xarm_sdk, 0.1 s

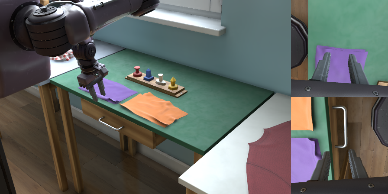R 382 -15 811, 21 0 -98, -98 0 -21, 32. L 524 234 847, 0 0 -100, 100 0 0, 32. Base. Camera -390 -922 1430, 67 57 -47, 64 -77 -4
right.set_servo_cartesian([382.3, -15.1, 810.8, -167.8, 0.1, -89.9])
right.set_gripper_position(250)
left.set_servo_cartesian([524.4, 234.2, 847.1, -179.9, -0.1, 89.9])
left.set_gripper_position(244)
base.move(0.0, 0.0, 0.0)

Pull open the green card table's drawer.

right.set_servo_cartesian([382.2, -15.3, 810.8, -167.8, 0.1, -89.9])
left.set_servo_cartesian([524.6, 233.9, 847.2, -179.9, 0.0, 90.0])
base.move(-38.1, -13.6, -1.8)
